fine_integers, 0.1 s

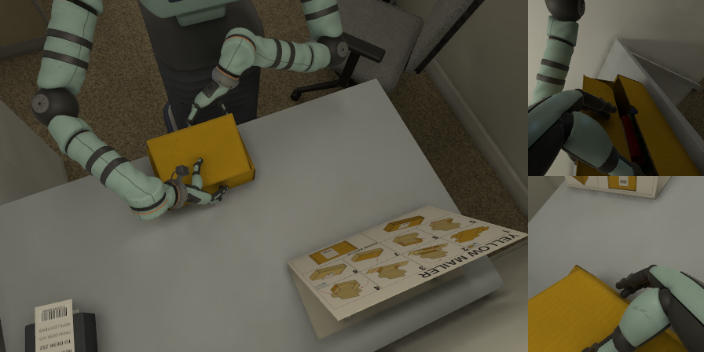R 488 -127 886, -70 57 -42, 69 39 -61, 81, tips 14 -7 103, 17 89 104, 3 84 106. L 353 -88 908, 35 -5 -94, -18 98 -12, 81, tips 12 10 103, 18 -88 105, 3 -88 105. Base. Camera 844 -183 1760, -33 19 -93, 36 93 6
48812,-12689,88635,-13124,-15195,348,8060,1356,-732,10272,1745,8878,10433,311,8449,10598,35264,-8842,90824,-2791,27778,-1259,8060,1216,1020,10331,1782,-8818,10456,318,-8843,10487,0,0,0

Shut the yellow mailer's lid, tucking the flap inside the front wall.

48803,-12607,88232,-12970,-15752,-26,8060,989,-555,10269,1735,8785,10386,311,8849,10498,35079,-8882,90179,-2902,27776,-1232,8060,1236,967,10382,1796,-8826,10433,126,-9007,10546,7,10,0
